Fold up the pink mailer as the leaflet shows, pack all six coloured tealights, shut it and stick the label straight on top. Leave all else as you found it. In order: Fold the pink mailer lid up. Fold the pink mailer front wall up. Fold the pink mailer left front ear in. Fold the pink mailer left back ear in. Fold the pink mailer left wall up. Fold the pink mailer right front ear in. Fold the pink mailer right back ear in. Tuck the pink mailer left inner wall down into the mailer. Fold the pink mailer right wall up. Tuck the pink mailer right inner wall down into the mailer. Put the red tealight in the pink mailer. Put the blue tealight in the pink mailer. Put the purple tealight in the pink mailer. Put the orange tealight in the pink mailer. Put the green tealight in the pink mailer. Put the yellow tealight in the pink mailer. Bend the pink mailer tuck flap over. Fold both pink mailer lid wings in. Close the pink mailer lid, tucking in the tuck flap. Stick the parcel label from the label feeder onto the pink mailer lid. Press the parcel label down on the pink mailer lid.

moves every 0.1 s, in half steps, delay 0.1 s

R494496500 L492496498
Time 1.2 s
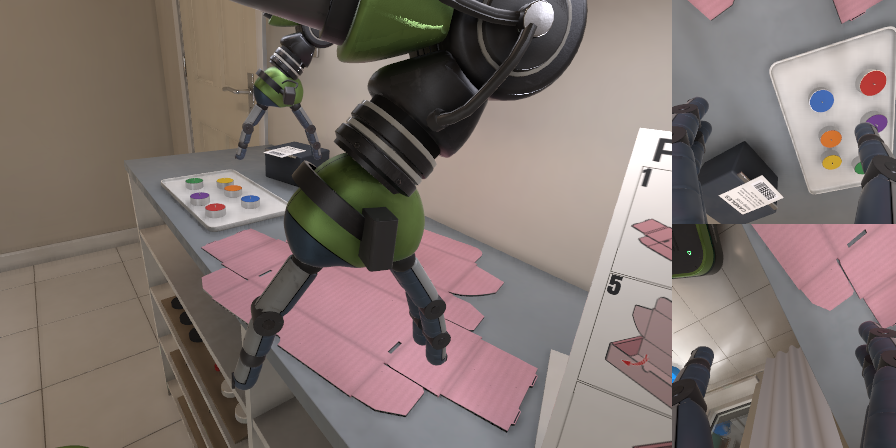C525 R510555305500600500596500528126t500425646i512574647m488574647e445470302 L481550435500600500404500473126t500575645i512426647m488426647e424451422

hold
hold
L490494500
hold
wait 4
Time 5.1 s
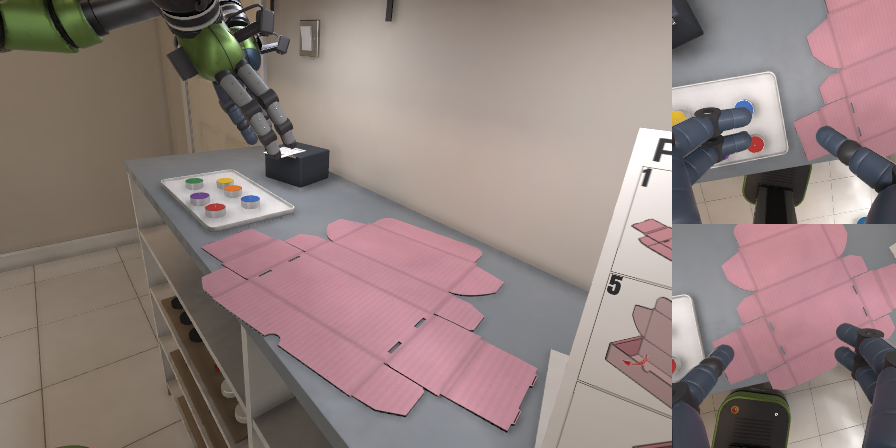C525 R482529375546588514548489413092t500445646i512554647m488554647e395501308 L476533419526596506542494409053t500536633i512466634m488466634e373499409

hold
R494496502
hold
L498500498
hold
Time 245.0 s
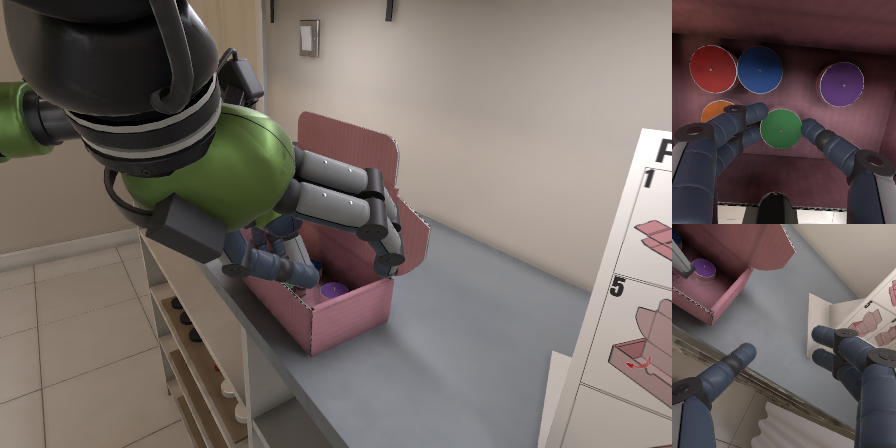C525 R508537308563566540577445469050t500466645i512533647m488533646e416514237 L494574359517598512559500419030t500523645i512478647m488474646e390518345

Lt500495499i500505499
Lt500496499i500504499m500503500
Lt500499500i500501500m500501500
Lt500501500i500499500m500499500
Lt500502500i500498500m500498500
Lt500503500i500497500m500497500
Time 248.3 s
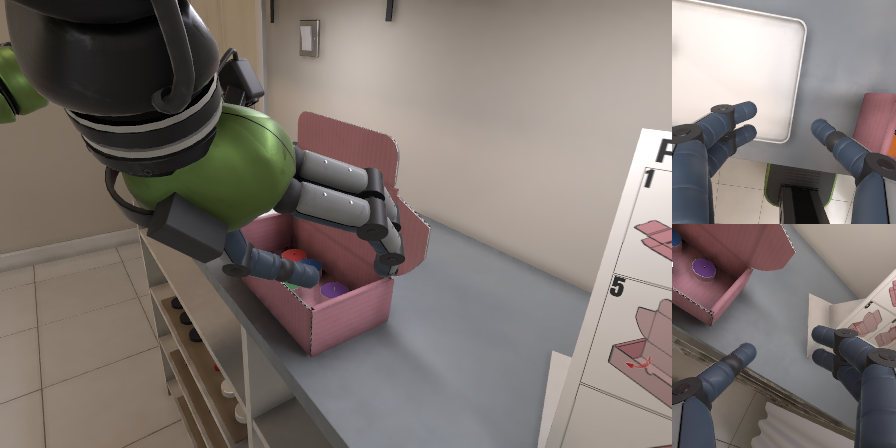C525 R508537308563566540577445469050t500466645i512533647m488533646e416514237 L461555414521596517566499425049t500533645i512468647m488468646e384518352

L454506636496494505500
L455506634496492505500
L455504634498492503500
L455504634499492504500
L456504627499494504500
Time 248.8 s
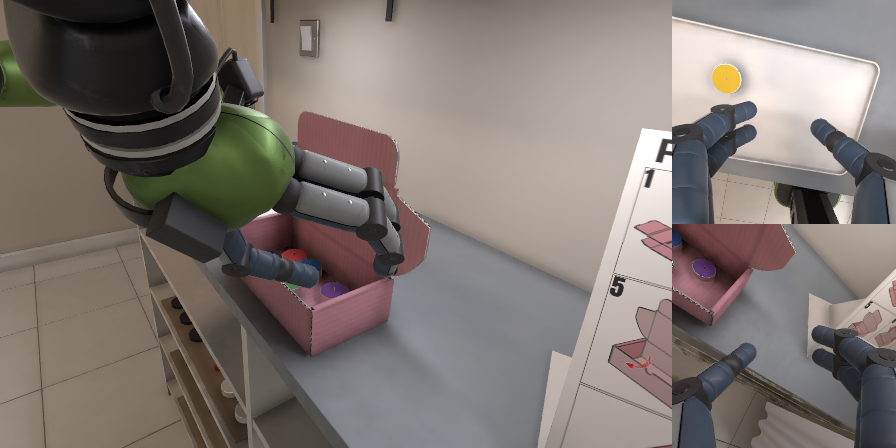C525 R508536308563566540577445469050t500466645i512533647m488533646e416514237 L453557441517597515570499428049t500533645i512468647m488468646e390513370

L467502593
hold
hold
hold
hold
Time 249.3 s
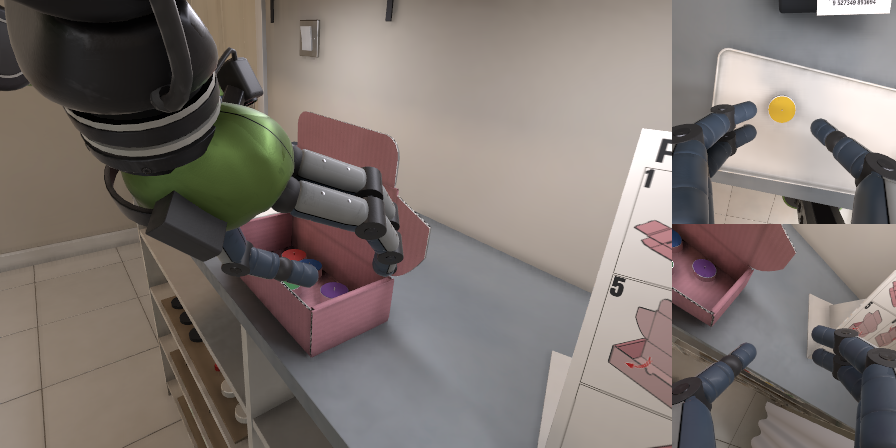C525 R508536309563566540577445469050t500466645i512533647m488533646e416514236 L447558458515598515572499430049t500533645i512468647m488468646e393508383

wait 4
L501498498
hold
hold
L500498497
hold
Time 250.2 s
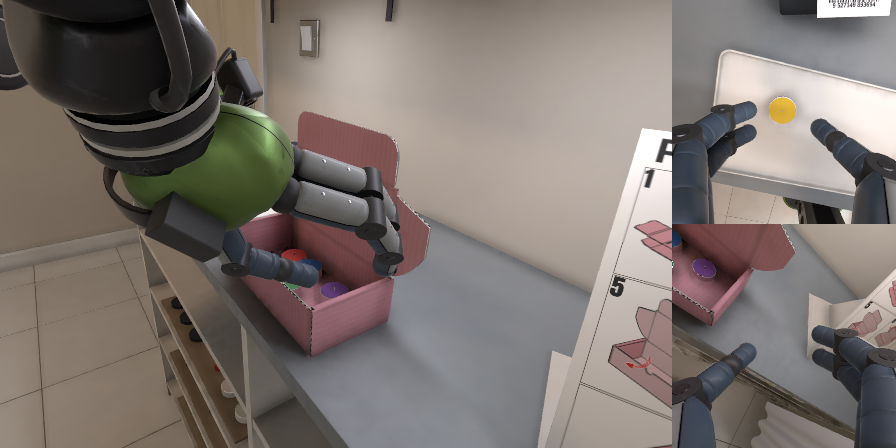C525 R508536308563566540577445469050t500466645i512533647m488533646e416514237 L447557458515598515572500430049t500533645i512468647m488468646e393508383

hold
L500530497t500505500i500495500m500495500
L501562498
L501578498m500496500
L500574500
L498560499
L498550499
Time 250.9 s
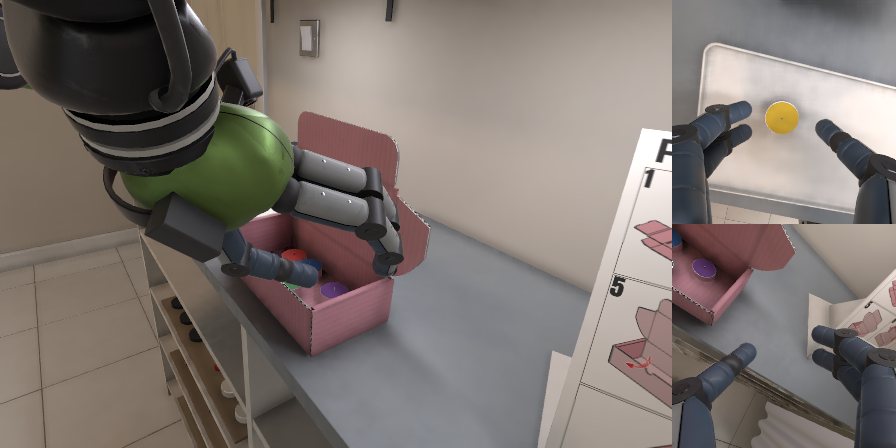C525 R508536308563566540577445469050t500466645i512533647m488533646e416514237 L447568459515598515572500430058t500538645i512463647m488463646e393507383

L498534496
hold
hold
L500502497
hold
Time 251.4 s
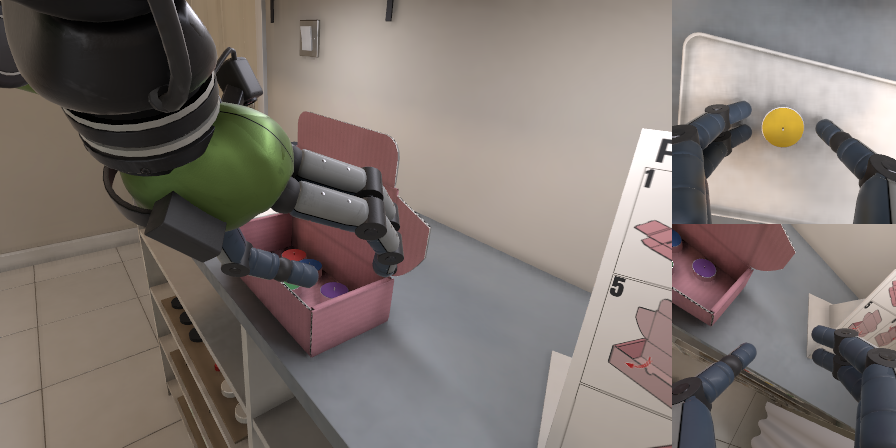C525 R508536308563566540577445469050t500466645i512533647m488533646e416514236 L447574459515598515572500430058t500538645i512463647m488463646e393507383

hold
Lt500496500i500504500m500504501
Lt500495500i500505500m500505501
Lt500495500
Lt500495500i500505500m500505500
Lt500495500i500506500m500505500
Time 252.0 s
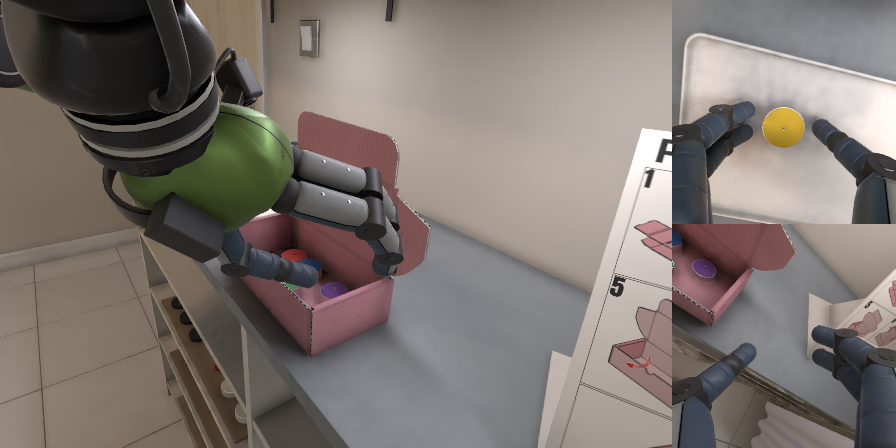C525 R508536308563566540577445469050t500466645i512533647m488533646e416514237 L447574459514598516572501430051t500534645i512467647m488464647e393507384

Lt500495500i500506500m500505500
Lt500495500i500506500m500505500
Lt500495500i500506500m500505500
Lt500495500i500506500m500505500
Lt500495500i500506500m500505500
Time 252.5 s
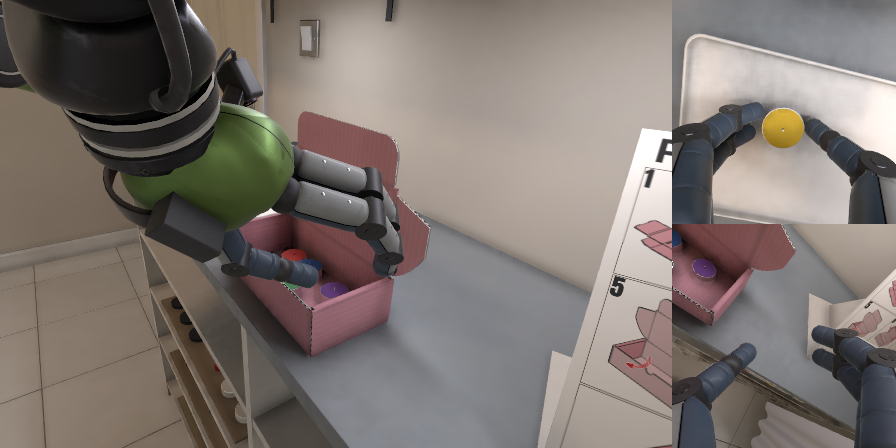C525 R508536308563566540577445469050t500466645i512533647m488533646e416514237 L447574459514598516572501430039t500527646i512475647m488467647e393507384

Lt500499500i500501500m500505500
Lt500501500i500501499m500505500
Lm500505500
Lm500505500
Lm500505500
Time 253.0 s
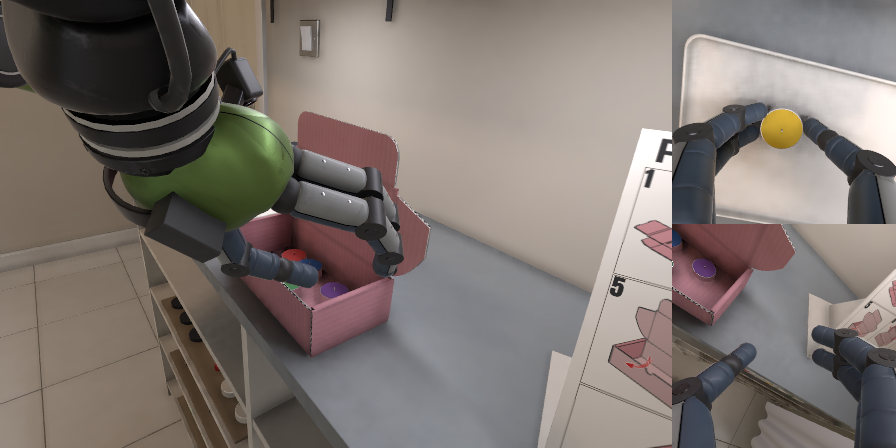C525 R508536308563566540577445469050t500466645i512533647m488533646e416514237 L447574459515598516572501430035t500526646i512477647m488471647e393507384

Lm500505500
Lm500505500
Lm500505500
Lm500505500
Lm500505500
Lt500496499i500502500m500502500
Lt500492498i500505499m500504499
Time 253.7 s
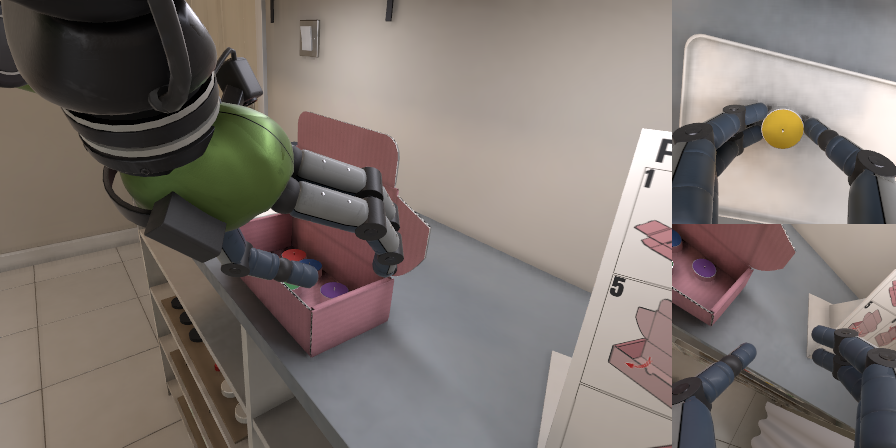C525 R508536308563566540577445469050t500466645i512533647m488533646e416514237 L447574459515598516572501430033t500526646i512477647m488475647e393507384

Lt500490497i500507498m500506498
Lm500507498
Li500507498m500508498
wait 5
L498498496
L498478496
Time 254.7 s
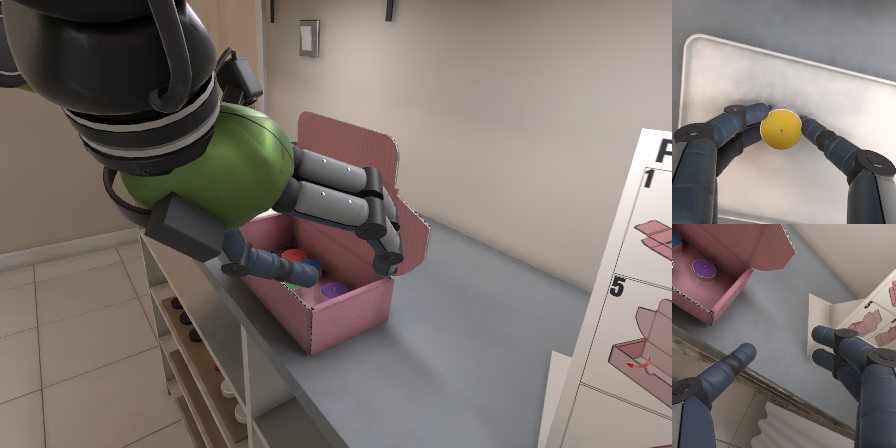C525 R508536308563566540577445469050t500466645i512533647m488533646e416514237 L447574459515598516572500430030t500523645i512478646m488475646e393507384

L498454496
L500418497t500494499m500507499
L500398497t500495499i500505499m500506499
L500416497
L500448497t500493498
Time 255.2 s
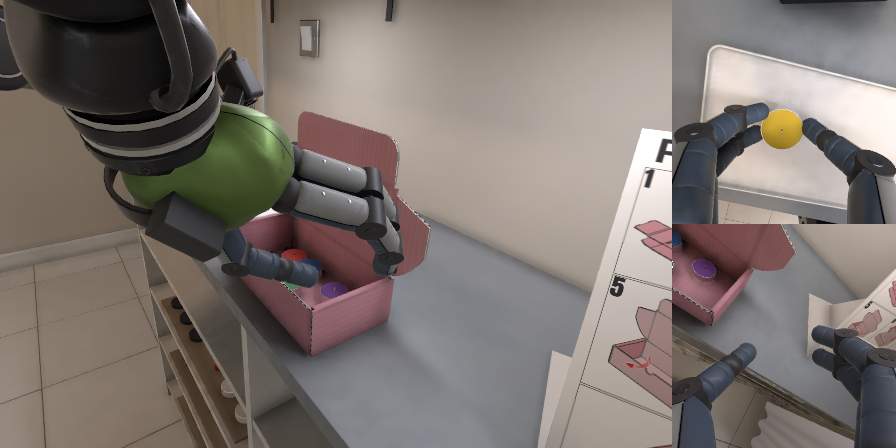C525 R508536308563566540577445469050t500466645i512533647m488533646e416514236 L447562459515598515572500430031t500524645i512478646m488475646e393508382

Lt500492498i500506498m500506499
Lt500494499i500505499m500505499
hold
hold
hold
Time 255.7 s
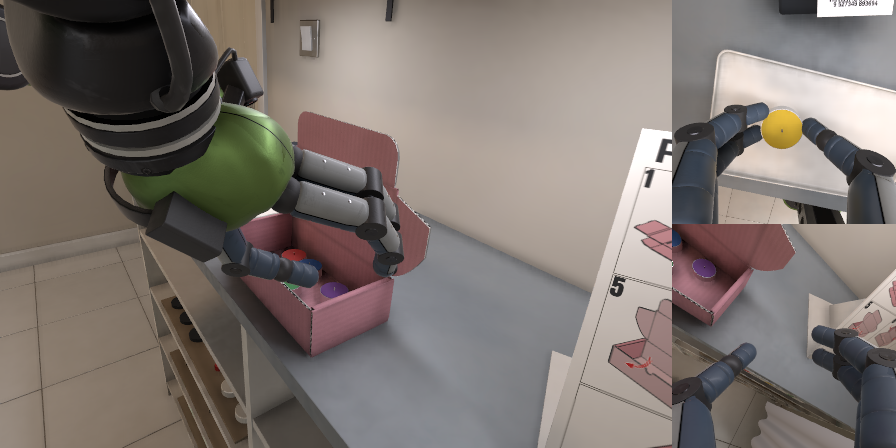C525 R508536308563566540577445469050t500466645i512533647m488533646e416514237 L447558459515598515572500430031t500524646i512478647m488475647e393508383

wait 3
L498498499
hold
hold
L512494454
L525492411501504498500
L537490372502506497500
L540488359504506495500
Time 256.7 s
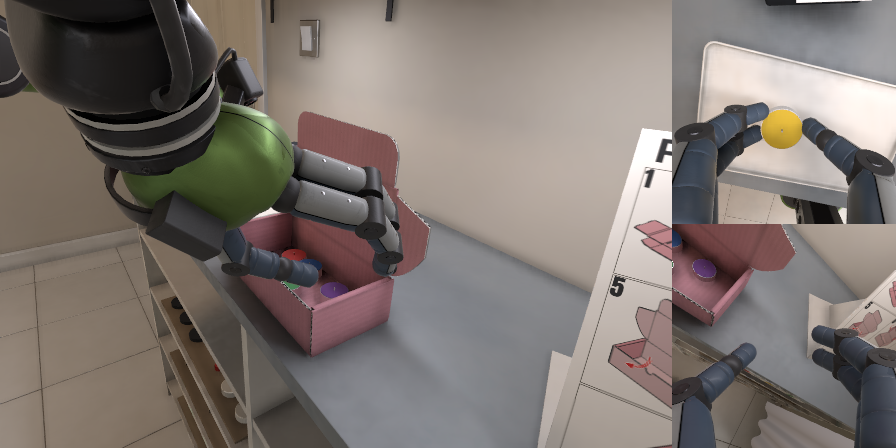C525 R508536309563566540577445469050t500466645i512533647m488533646e416514236 L449558452515598515571500430031t500524646i512478647m488475647e392510379

L542488356504506495500
L542488356504506495500t500493498i500506498m500506499
L543490359504508495500t500492498i500507498m500507499
L543490359504508495500t500492497m500507498
L543490359504508495500
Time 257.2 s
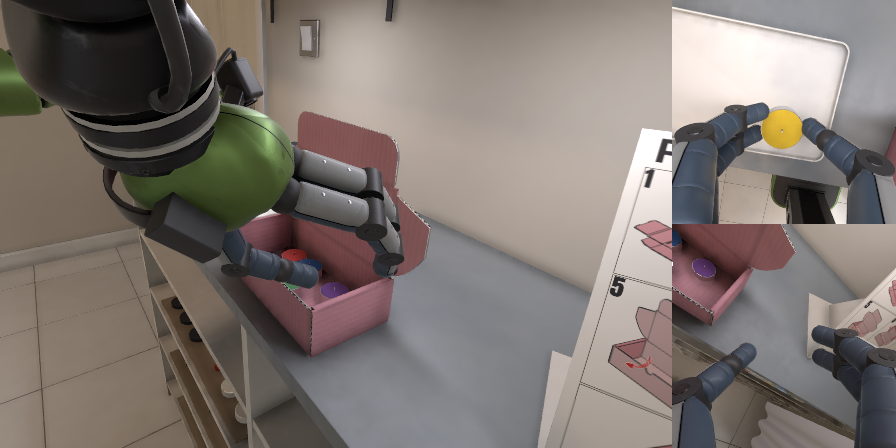C525 R508536308563566540577445469050t500466645i512533647m488533646e416514236 L458556424519597518568500426030t500524646i512479646m488475647e387517359

L543490359m500507498
L541490358501506496500
L541490358501508496500t500493498i500506498m500506498
L541490358502508494500m500507498
L544490360502508494500t500492498i500507498
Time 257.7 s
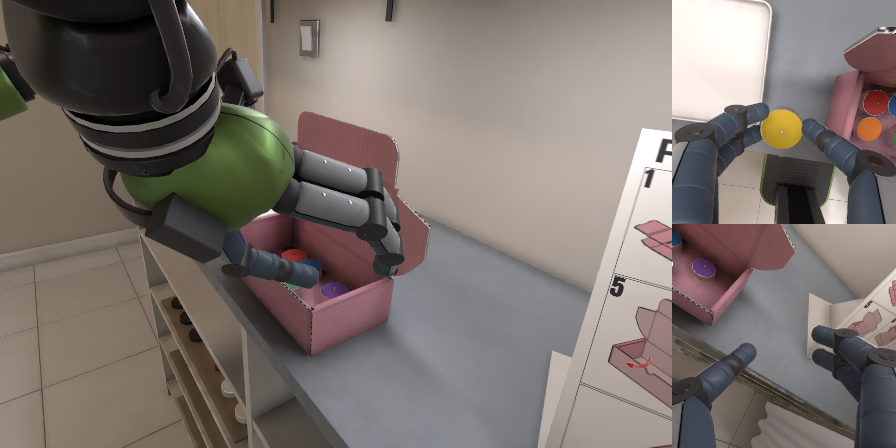C525 R508536308563566540577445469050t500466645i512533647m488533646e416514237 L467554396521596519564501424030t500524645i512479646m488475646e380519345

L557498370496508495500
L571506378491508496500
L585514386486510495500
L591520391484510495500
L594522393482510497500
